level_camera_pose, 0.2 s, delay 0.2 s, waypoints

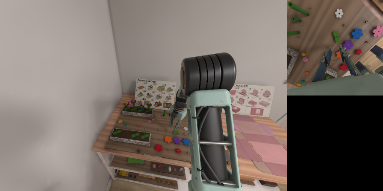R 225 605 455, -1 100 0, 65 0 -76, 31. Base. Camera 720, 0 58 82, 100 0 0
R556651364499600500565500424031 B500500500

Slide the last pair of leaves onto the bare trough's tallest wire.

R565661366500600500569500427031
